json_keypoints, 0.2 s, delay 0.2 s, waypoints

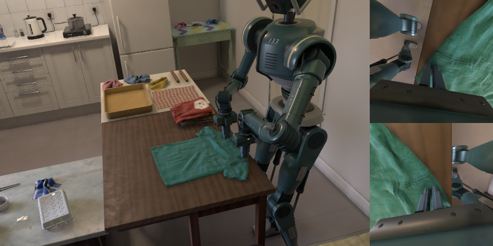R 273 -104 795, 0 9 -100, -100 -7 0, 8. L 252 83 795, 2 -8 -100, 100 7 1, 7. Base. Camera 733 1238 1656, -16 -86 -48, -97 23 -9
{"right": {"points": [273.0, -114.2, 914.5, 286.4, -102.6, 795.0, 258.8, -104.5, 795.0]}, "left": {"points": [249.9, 93.3, 914.5, 265.9, 84.1, 795.1, 238.7, 82.3, 794.7]}, "base": [0.0, 0.0, 0.000]}

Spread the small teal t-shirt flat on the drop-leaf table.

{"right": {"points": [276.3, -115.0, 944.0, 291.6, -103.4, 824.4, 258.9, -105.5, 824.5]}, "left": {"points": [255.5, 93.7, 942.1, 271.6, 84.2, 822.8, 243.0, 82.7, 822.5]}, "base": [0.2, 0.3, 0.000]}
